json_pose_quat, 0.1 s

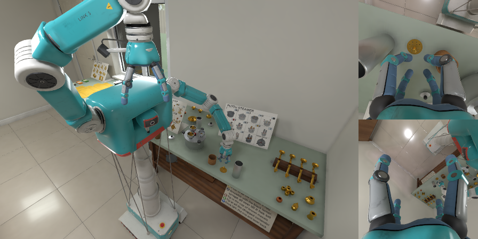R 366 -210 787, 0 0 -100, 0 100 0, 126, tips 0 -73 123, 72 0 123, 0 72 123, -72 0 123. L 446 346 97, 0 0 -100, -51 -86 0, 36, tips 0 24 123, 25 0 123, 0 -25 123, -25 0 123. Base. Camera 695 -490 970, -51 66 -55, 79 61 0
{"right": {"position": [0.366, -0.210, 0.787], "rotation": [0.001, 0.000, -1.000, -0.001], "gripper": 0.126, "thumb": [0.000, -0.073, 0.123], "index": [0.072, 0.000, 0.123], "middle": [0.000, 0.072, 0.123], "ring": [-0.072, 0.000, 0.123]}, "left": {"position": [0.446, 0.346, 0.097], "rotation": [0.001, 0.964, -0.265, 0.000], "gripper": 0.036, "thumb": [0.000, 0.024, 0.123], "index": [0.025, 0.000, 0.123], "middle": [0.000, -0.025, 0.123], "ring": [-0.025, 0.000, 0.123]}, "base": [0.000, 0.000, 0.000]}

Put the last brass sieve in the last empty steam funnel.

{"right": {"position": [0.365, -0.209, 0.787]}, "left": {"position": [0.457, 0.342, 0.080], "rotation": [-0.002, 0.961, -0.275, 0.003], "thumb": [0.000, 0.025, 0.123]}}
